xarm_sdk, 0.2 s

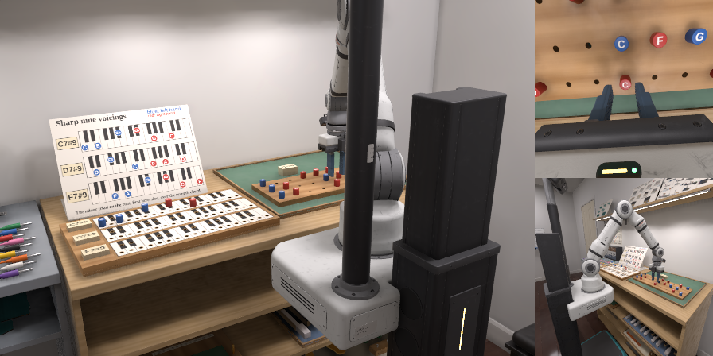R 489 -217 71, -1 1 -100, -1 -100 -1, 31. Base. Camera -757 701 586, 83 -45 -33, -48 -88 -2
arm.set_servo_cartesian([489.0, -216.7, 71.4, -179.6, 0.4, -0.7])
arm.set_gripper_position(242)
base.move(0.0, 0.0, 0.0)

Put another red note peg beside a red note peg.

arm.set_servo_cartesian([489.1, -218.1, 66.1, -179.8, 0.5, -0.7])
base.move(0.0, -0.1, 0.0)
